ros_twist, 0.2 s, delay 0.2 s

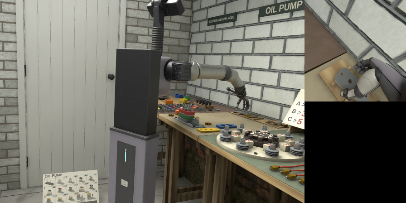R 714 -266 892, 7 20 -98, 94 -35 0, 64, tips 12 1 104, 18 77 106, 3 78 105, -11 77 103. Base. Camera -1111 -886 1203, 78 60 -16, 62 -78 6

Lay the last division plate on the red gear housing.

twist: {linear: {x: -0.002, y: -0.002, z: -0.044}, angular: {x: 0.00, y: 0.00, z: 0.04}}
gripper: {position: 0.064}
thumb: {thumb_x: 0.000, thumb_y: 0.000, thumb_z: 0.000}
index: {index_x: 0.000, index_y: 0.000, index_z: 0.000}
middle: {middle_x: 0.000, middle_y: 0.000, middle_z: 0.000}
ring: {ring_x: 0.000, ring_y: 0.000, ring_z: 0.000}
cmd_vel: {linear: {x: 0.000, y: 0.000}, angular: {z: 0.00}}
